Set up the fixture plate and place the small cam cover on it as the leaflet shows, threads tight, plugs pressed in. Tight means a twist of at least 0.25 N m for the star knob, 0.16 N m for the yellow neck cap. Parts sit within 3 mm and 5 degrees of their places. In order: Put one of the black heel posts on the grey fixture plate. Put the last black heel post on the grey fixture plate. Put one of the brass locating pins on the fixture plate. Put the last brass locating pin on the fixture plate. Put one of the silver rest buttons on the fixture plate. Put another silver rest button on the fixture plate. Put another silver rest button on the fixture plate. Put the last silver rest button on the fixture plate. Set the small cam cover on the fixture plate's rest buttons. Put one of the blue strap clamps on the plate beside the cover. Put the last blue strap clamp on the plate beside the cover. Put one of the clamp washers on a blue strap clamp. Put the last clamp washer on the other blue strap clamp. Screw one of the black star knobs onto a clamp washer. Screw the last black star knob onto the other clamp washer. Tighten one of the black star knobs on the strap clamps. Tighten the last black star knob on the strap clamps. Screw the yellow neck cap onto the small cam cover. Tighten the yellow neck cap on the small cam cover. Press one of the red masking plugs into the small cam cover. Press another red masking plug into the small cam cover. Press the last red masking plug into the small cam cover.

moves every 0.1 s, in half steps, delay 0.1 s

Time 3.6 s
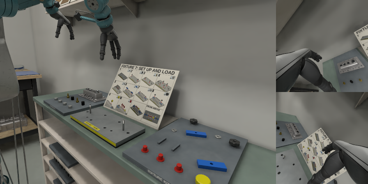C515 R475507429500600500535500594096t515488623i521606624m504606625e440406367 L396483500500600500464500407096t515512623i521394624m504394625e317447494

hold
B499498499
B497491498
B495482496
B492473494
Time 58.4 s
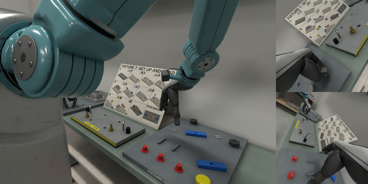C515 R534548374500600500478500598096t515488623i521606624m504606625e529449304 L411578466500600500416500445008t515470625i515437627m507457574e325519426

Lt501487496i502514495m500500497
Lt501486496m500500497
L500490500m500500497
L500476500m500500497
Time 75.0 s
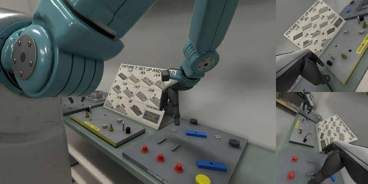C515 R534548374500600500478500598096t515488623i521606624m504606625e529449304 L426565452501600500417501445021t515478624i515428626m507457574e335522433

L423504569
L423506569
L423506569
L423508569
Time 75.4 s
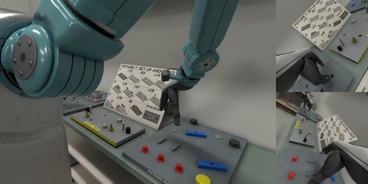C515 R534548374500600500478500598096t515488623i521606624m504606625e529449304 L410565467501600500417501445021t515478624i515428626m507457574e324515426

L423512569
L423516569
L429520563
L440524553
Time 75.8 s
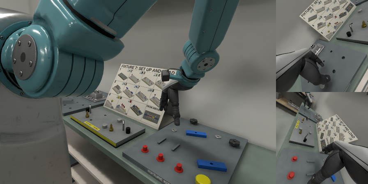C515 R534548374500600500478500598096t515488623i521606624m504606625e529449304 L393568482501600500417501445021t515478624i515428626m507457574e319512422

L460526537
L479524520
L492514507
hold
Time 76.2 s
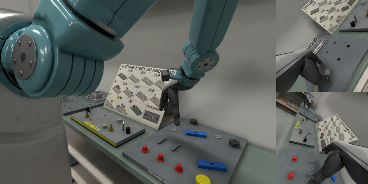C515 R534548374500600500478500598096t515488623i521606624m504606625e529449304 L386573489501600500417501445021t515478624i515428626m507457574e320514422

hold
L500500500
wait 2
L502510501
L503520502
L502524501e504502505
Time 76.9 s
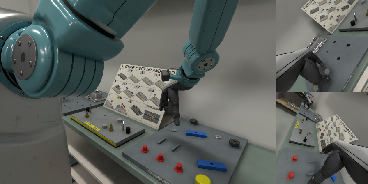C515 R534548374500600500478500598096t515488623i521606624m504606625e529449304 L386574489500600500417500445021t515478624i515428626m507457574e320514422

L500522500e504500505
L500514500
L500506500
hold
